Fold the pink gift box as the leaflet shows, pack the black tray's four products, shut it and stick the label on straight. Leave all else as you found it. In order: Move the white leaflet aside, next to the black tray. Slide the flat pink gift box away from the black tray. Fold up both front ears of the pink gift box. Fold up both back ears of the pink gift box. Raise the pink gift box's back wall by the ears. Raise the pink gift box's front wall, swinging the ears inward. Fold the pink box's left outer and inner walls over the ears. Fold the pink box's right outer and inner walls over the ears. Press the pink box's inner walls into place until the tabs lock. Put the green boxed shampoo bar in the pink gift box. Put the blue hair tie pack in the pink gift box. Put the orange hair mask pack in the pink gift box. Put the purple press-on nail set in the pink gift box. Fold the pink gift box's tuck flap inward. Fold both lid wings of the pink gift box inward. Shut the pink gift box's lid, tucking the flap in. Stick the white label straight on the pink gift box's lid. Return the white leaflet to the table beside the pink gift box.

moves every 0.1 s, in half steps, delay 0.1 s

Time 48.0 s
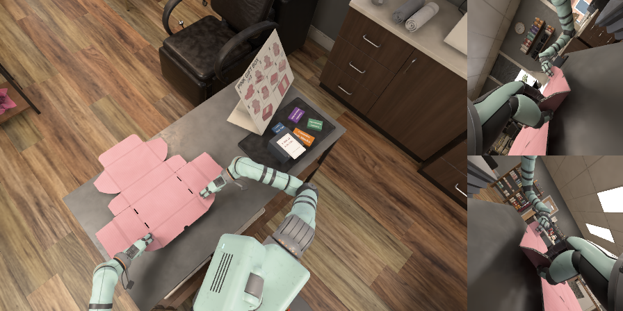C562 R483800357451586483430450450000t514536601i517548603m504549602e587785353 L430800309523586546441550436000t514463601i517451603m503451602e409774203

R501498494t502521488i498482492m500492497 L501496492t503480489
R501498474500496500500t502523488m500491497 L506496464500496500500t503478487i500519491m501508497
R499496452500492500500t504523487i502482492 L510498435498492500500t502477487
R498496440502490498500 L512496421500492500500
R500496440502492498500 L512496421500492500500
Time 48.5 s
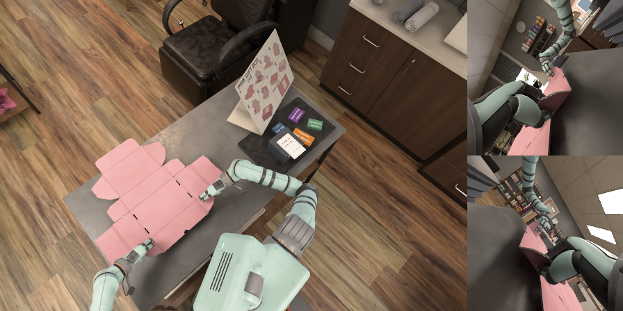C562 R483800351452585481431449448000t513536602i516547603m503548604e587785353 L431800302522586547444550434000t515463601i518452603m504452603e411773195

R501496454500494500500 L510498439500494500500
R499498470500494500500t501519491i498485494m501493497 L506500458498496500500i500520491m500509497
R500498484t500507497i499495498m500498499 L504498478
R499498494t500499500i501500500m500501500
R482494480i502501500m500502500
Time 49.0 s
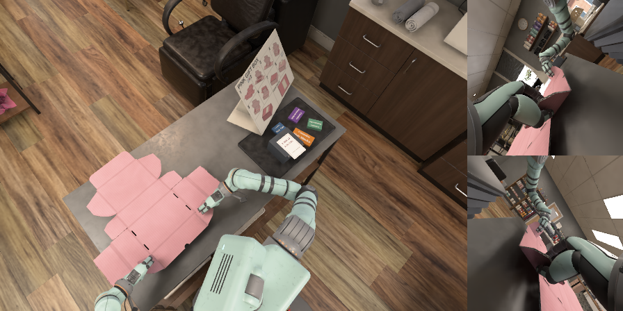C562 R482800340453586479434450444000t514535602i516547604m503547604e586787352 L433800289519586548447550431000t514463602i516453604m504452604e415769181

R464490462t500499500i501502500m500502500
R460488458505500494500t500499499i500503500m500503500e453508511
R464488460509500489500t500494500i500507500m500506500e448498521
R466494460514500483500t499490501i500507501m500508501e443490529 L502498498
R468504463516500481500t499489502i500506501e435492528 Lt503482491i500514493m500506496
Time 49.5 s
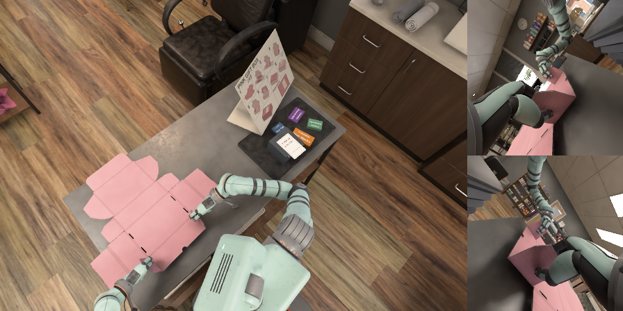C562 R474798332457589482432455442008t514530602i518550604m503551604e577788355 L433800288519586547447550431000t513463601i516454604m505453604e415768181

R469514467516500481500t499491501i500504501 Lt501494498i500505498m500502499
R473522469516500483500t499494501m500502501 L504496504t500501500i501500500m500499500
R480528476509500491500 L520492522t501501500i502499500
R487530485t500501500 L538490540500500502500t501501500i501498500m500498500
R497522494t501504500m501499499 L542488542495500506500t501501499i500497500m500498500
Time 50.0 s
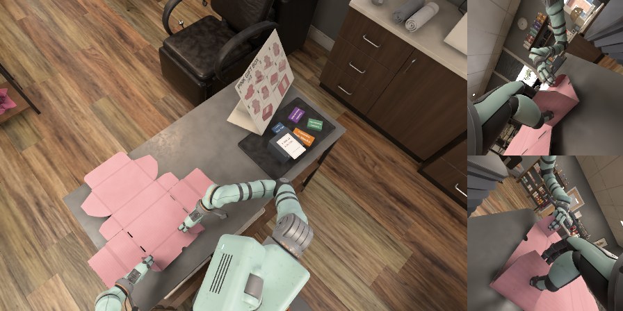C562 R466803324472596494426474437031t511514605i518557605m503559606e562787359 L434800290519586547447550431001t512466602i516453604m505451604e414769183

R502512498t502508499i499498499m501498499 L538488540489500509500t501505500i500493501m500494501
Rt503514498i499494499m500497499 L538494538483500512500t501509501i500490501m500492501
R500508500t504521495i499489497m500495498 L535502536480500516500t501510501i501489501m499493501
Rt505526493i500487496m500493498 L531514533480500516500t501509501i501495500m499495500
R502496500t502497501i500506501m500503501 L527524529483500512500t501506501i501499500m499498500
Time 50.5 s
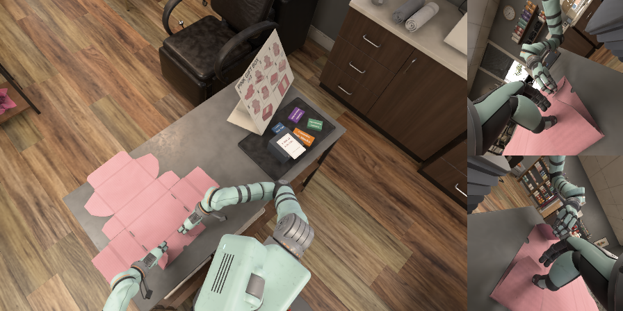C562 R466806323472596495426475437023t511519604i517554604m503556605e562789358 L444799300512592538443538427018t512476604i516445605m505445605e406766199

R513458511495500506500t500487504 L522528520489498507500t501504501
R528420525491500511500t499485505i500513504 L517528512
R536412538491500513500t499493502e542460524 L510518505t501500500
R537422552491500511500i500501500e546464519 L502508498t501497500
R513448572489504511500 L489474489506500497500t502496500
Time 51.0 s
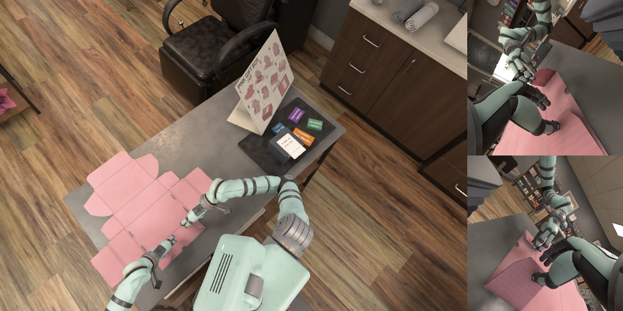C562 R469796327467594491428468438024t513521605i517558606m503558605e568783362 L449805306504596528441525423030t512485605i518442605m503442605e406770209

R483476589491506511500 L476432476511500491500t503496500
R467494593493506511500 L463414464513500489500t502497500
R459500590493508511500 L450422461513500489500t501497500
R457502590493508509500 L432446481513498491500t500498500
R459506590495508510500 L415472510513496491500t499499500
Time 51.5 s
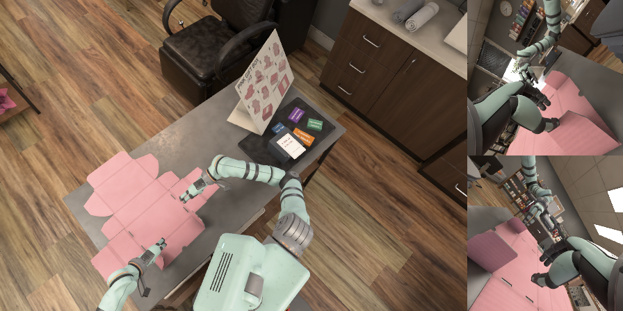C562 R465787351456588484429455446025t512520605i517558605m503558605e568780364 L441790300510593536443535426026t514480605i518442605m503442605e404758197

R457508592495508510500 L407492529511494493500
R457508594495508510500 L406502537511492493500
R461516591495510510500 L406506539511492493500
R468526581495508510500 L406506537511492495500
R485536553497506506500 L408504537511490495500
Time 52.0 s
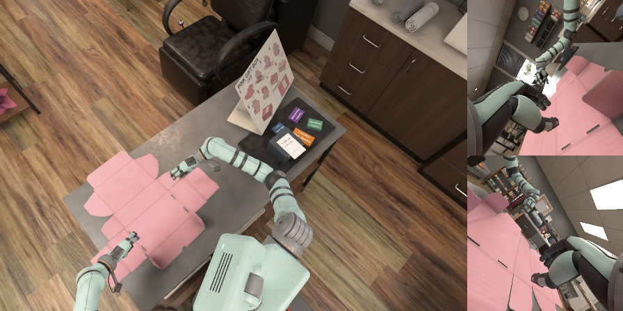C562 R453791377447583481430445454025t512520605i517558605m503558605e554780365 L416788307515587546450547427025t513479605i518442605m503442605e405763199

R500544524 L408506537511490495500
R505534509 L410514533511492495500
R506516503 L417526528508492497500
R504506500 L444538515504494498500
L476544500502496500500
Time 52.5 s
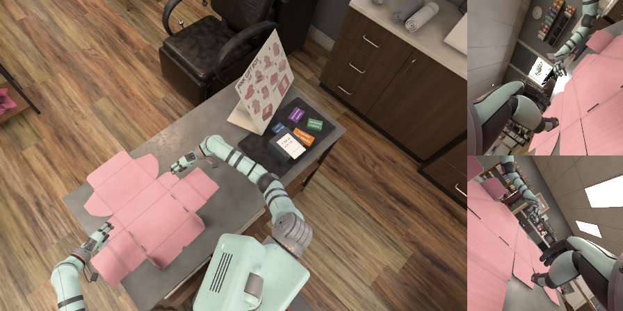C562 R451799384445581481431443456025t512520605i517558605m503558605e549782363 L393791316517582555458556429025t513479605i518442605m503442605e406771214

L492532495
L498516496
hold
hold
R500496498 L500498498
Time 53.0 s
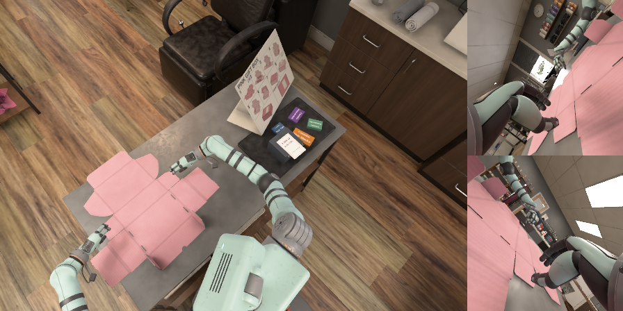C562 R451800385445581482431443456025t512520605i517558605m503558605e549783363 L387800317516581556459557429025t513479605i518442605m503442605e408775217

hold
L502496498
hold
R498508496 L496508498500502500500
R491530493500502502500 L486528497
R489536493 L484534498500502500500
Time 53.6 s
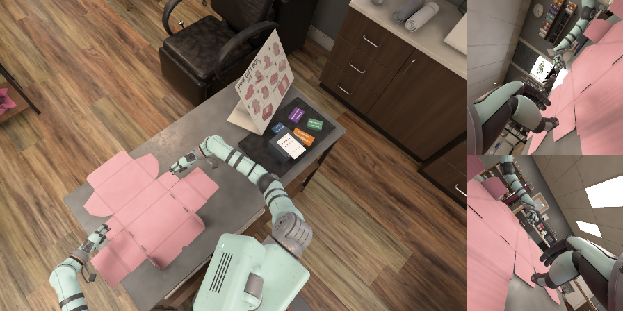C562 R451801384445581481431443456025t512520605i517558605m503558605e548783362 L387801317516581556459557429025t513479605i518442605m503442605e408775217

R494526495 L492526499e502502518
R498512496 L502514500
R497504492 L510504505
R491502489 L513502509
R487500487 L513500511t501502500
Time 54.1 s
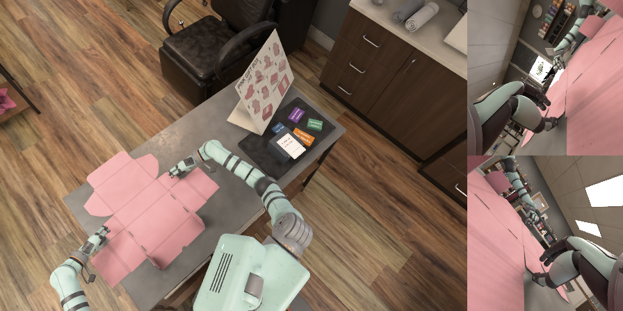C562 R449807383444581482431442457023t512522604i517558605m503558605e546785360 L385807317516581556458557429023t512478604i518442605m503442605e409776221

R489496489t502497500 L511496511
R493492491 L509490507t502502500
R494488495t504501500 L506486505
R496482496t504503500 L504482504t503497500
R499476494t504505500 L508476503t503495500
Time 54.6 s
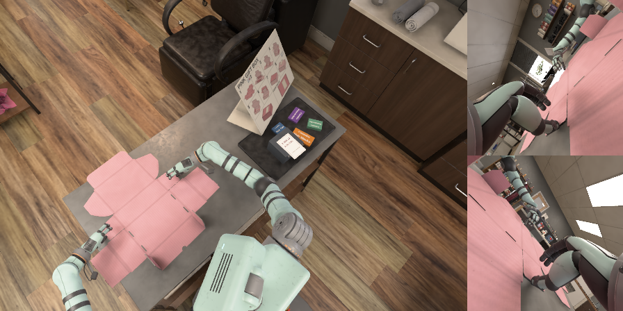C562 R447806381444581482430443457029t511516605i517558605m503558605e545785360 L386806319516582555458557429030t511484604i518442605m503442605e409776221

R499474492t503507499 L510472501t503493500
R497472490t503509499 L510472505t503491500
R493470489t503510499 L511470509t503490499
R489470487t504511499 L515470512t504488499
R488472483t504513498 L519472514t504486498
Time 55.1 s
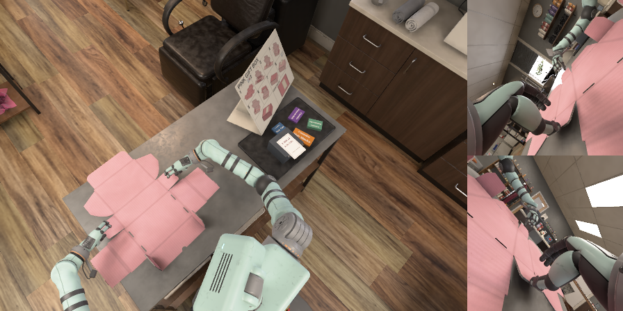C562 R446800380444581482430443457031t512514605i517558605m503558605e546784361 L387800320516582555458556429032t511487605i518442605m503442605e408774220

R484474480t504514498 L518476518t505485498
R482478480t505515498 L520480520t506483497
R498490498t506515498 L504490502t506483497
R529508531t506512498 L473506473t507484497
R540532542 L462530462
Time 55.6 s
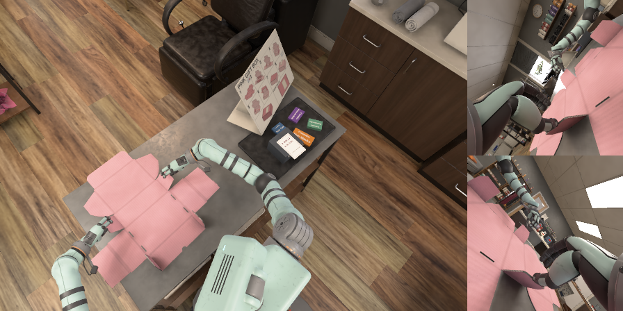C562 R444793377445581483430443456021t512525604i517558605m503558605e545782363 L390793322516582555458556429021t512476604i518442605m503442605e406771220

R528562525t499496501 L477562472t499504501e512520505
R514562505t497492502 L495564485t497509502
R506530499t497491502 L501530494t496510502
hold
Rt499497500
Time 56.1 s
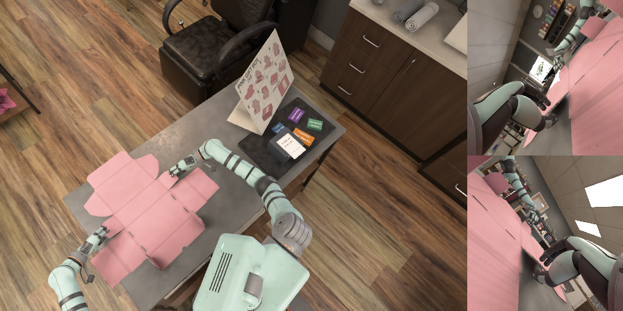C562 R449806384444581482431442457020t514525604i517558605m503558605e547785360 L384805317517581556458557429020t515474604i518442605m503442605e409775220

hold
Lt500501500
R498498496 L504496500
R486496481 L519496514
R471492465 L533496529
R466482460 L539494536
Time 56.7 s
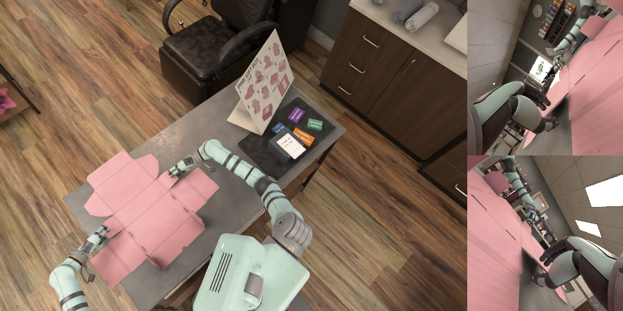C562 R449806383444581482431442457025t513521605i517558605m503558605e546785360 L385806317517581556459557429024t513479604i518442605m503442605e409776220

R466472460500500498500 L539492536
R462468458505500492500 L533494529
R460468458510500485500 L526496523
R464472460512500483500 L519496516
R466482462512500485500t500502500 L511494509
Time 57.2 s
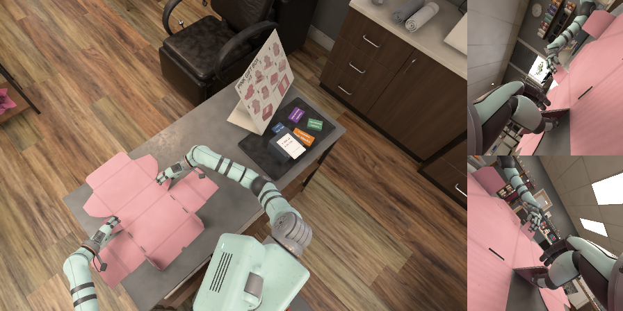C562 R438800372448584484428447455026t513519605i517558605m503558605e541783361 L394805326517581556458557429025t513479604i518442605m503442605e410777224

R466494462512500481500t500503500 L510490505498500502500
R468502463512500479500 L508484505494500503500
R469512467512500479500t501504499 L508472505491500505500t500498500
R473522469512500483500t501504499 L511462507489500507500e479462506
R480528476507500491500 L520468518487500509500e480458516
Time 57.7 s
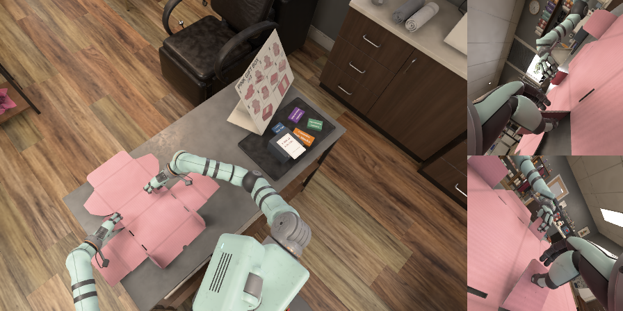C562 R428800362466594495419469450025t512520605i517558605m503558605e531776362 L396802329515584552457553427026t513481604i518442605m503442605e409774225

R489530485502500496500 L531480529485500509500
R497522494t501501500 L537492536481500510500t501498500
R500516498 L538502538477500514500t501495500
L533514535479500514500t501495500
R502502500t503499501 L527524531481500512500t501495499
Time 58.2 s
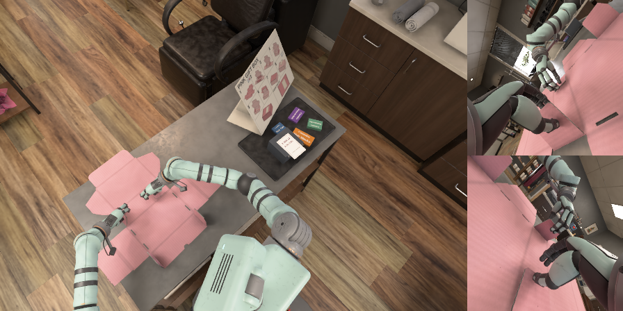C562 R425806359471596499418475449022t511523604i517558605m503558605e527776360 L404799336506593538453536419027t512481605i518442605m503442605e405764232

R511470509498500504500t503498501 L522530522t501496499
R522432522495500506500 L515530514t501496499m500501500
R535416532502498496500t501498501 L510518505500500500500
R541420534510496485500t500496500i500502500m500503500 L504500496
R535442530510488479500t499496500 L493466485504500498500t501500500
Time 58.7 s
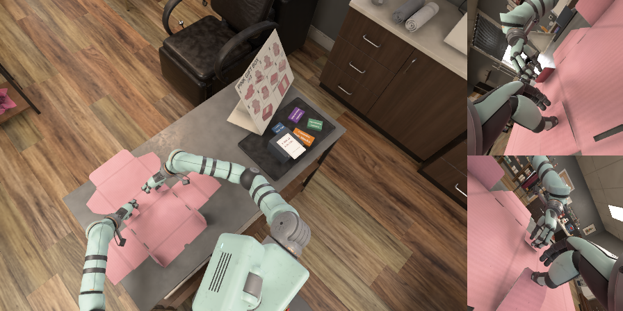C562 R429795363471596499418475449024t514522605i517558605m503558605e530771365 L408806342501596529451526417023t513477604i518442605m503442605e406764239

R526464521508480477500t499497500m500502500 L478428476
R519478512506476477500 L467418465494502503500t500502500
R516486506504476478500i500501500 L464424460483504508500t500505500i500497500m500498500
R514490503504480484500 L471446467479512508500
R510492503503486490500 L480466476477520508500i500498500
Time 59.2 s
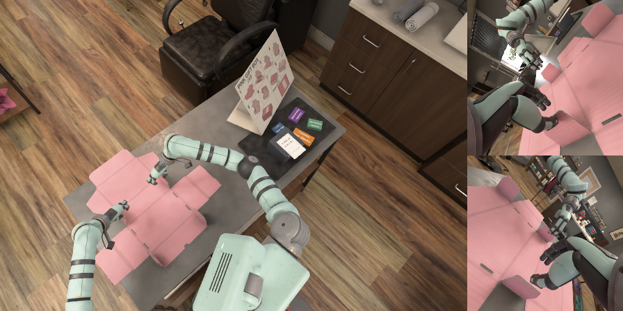C562 R437786369491600503426495433030t513518605i517560605m503561605e526758370 L402791335499597525449521416024t513478604i518442605m503442605e402754234

R506496501503492494500 L488482483477524508500t500502500
L493492485477526506500
L497494490484522502500
L499494492490514503500
L501498494494506501500
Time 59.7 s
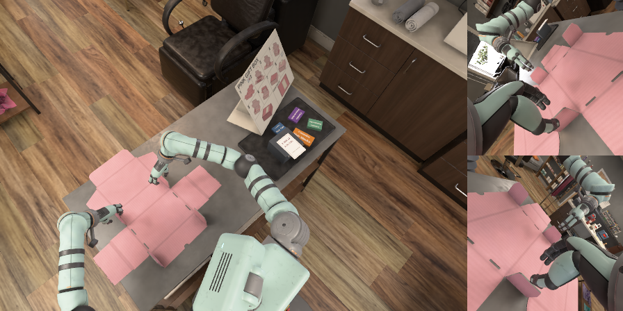C562 R438785369496600504430500428030t513518605i517561605m503561605e523755369 L398787330497600507433503426029t513482604i518440605m503440605e402746242

hold
R502496498
L502496498
R504500500t500504500i500498500m500497500 L502498498t500498500i500502500m500503500
R506514503t500505499m500498500 L504514500t500497500m500502500
R509528507t501516496i500491498m500495498 L506528505t501486497i500509498m500505498
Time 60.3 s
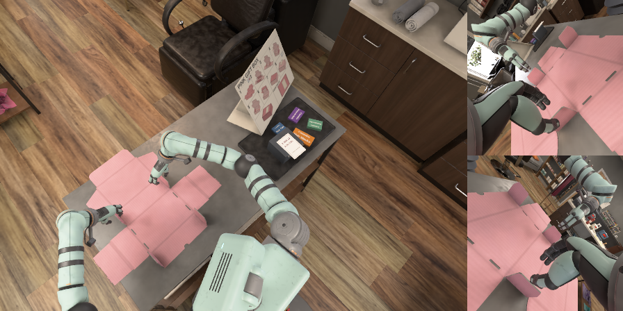C562 R438785370496600504430500428029t513518605i517560605m503560605e523755369 L397787329496600504430500429029t513482604i518440605m503440605e402745243

R511534511t499502500i500497500m500498500 L507534507t500497500i500503500m500502500
R511532511t500509498i500494499m500496499 L508534505t500490498i500506499m500505499
R509524507t499494502i500502501m500500501 L506526503500500502500t499505502i500498501m500500501e505508509
R508516503 L506514503t499504501
L504504498
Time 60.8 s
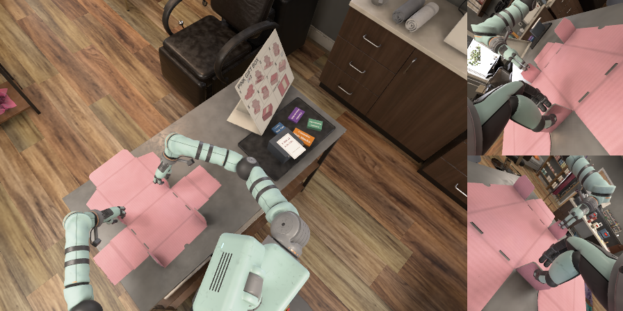C562 R440794372496600504430500428014t513528603i517554604m503556605e525760369 L398796331496600504430500429014t513472603i518446604m503445605e404749245

hold
Rt500499500 Lm500499500
Rt500504500i500498500m500497500 Lt500497500i500502500m500503500
Rt500506500i500496500m500495500 Lt500495500i500504500m500505500
Rt500506500i500495500m500495500 Li500504500
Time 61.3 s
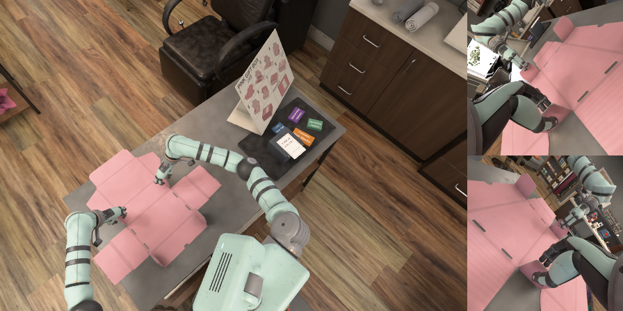C562 R441795373496600504430500428019t513524605i517556605m503555605e526760369 L399797331496600504430500429019t512477604i518445605m503445605e404750245

Rt500506500i500495500m500495500 Lt500496500i500504500m500505500
Rt500505500i500495500m500495500 Lt500496500i500504500m500505500
Rt500505500i500495500m500495500 Lt500496500i500504500m500505500
Rt500505500i500495500m500495500 Lt500496500i500505500m500506500
Rt500506500i500495500m500495500 Lt500496500i500505500m500506500
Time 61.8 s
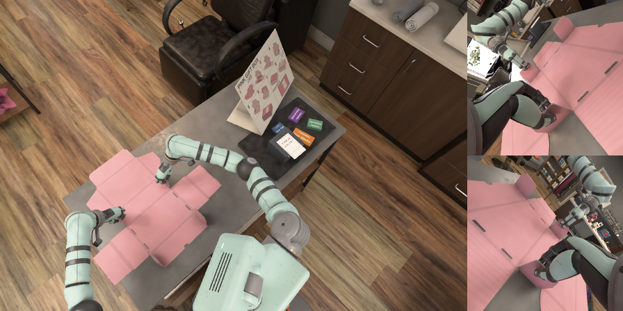C562 R440795373496600504430500428004t513532605i517548605m503548605e526760369 L399797331496600504430500429006t513470604i518451605m503453606e404750245

Ri500495500m500495500 Lt500496500i500505500m500505500
Rt501507498i500495499m500497499 Lt500499500i500505500m500501499
Rt502520490i499488494m501494496 Lt501493498i500504498m500503498
Rt504532481i499481489m501490493 Lt502480491i499511494m501507495
Rt505535478i498479487m501488492 Lt504469483i498518489m501512494
